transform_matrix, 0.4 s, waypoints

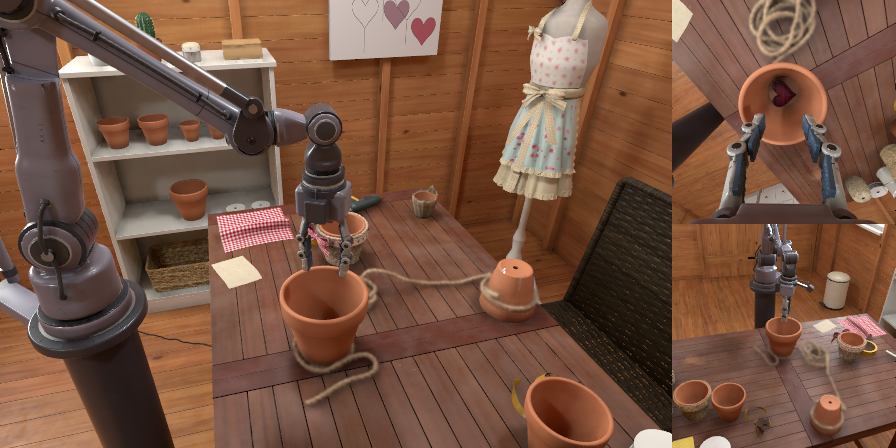R 252 -285 200, 0 0 -100, 26 -97 0, 51. Camera -262 -607 638, 74 43 -51, 50 -86 0
matrix: 0.967 0.256 0.001 0.252 0.256 -0.967 -0.002 -0.285 0.000 0.002 -1.000 0.200; gripper: 0.051

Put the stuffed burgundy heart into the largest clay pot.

matrix: 0.967 0.256 0.002 0.252 0.256 -0.967 -0.003 -0.285 0.001 0.004 -1.000 0.250; gripper: 0.091
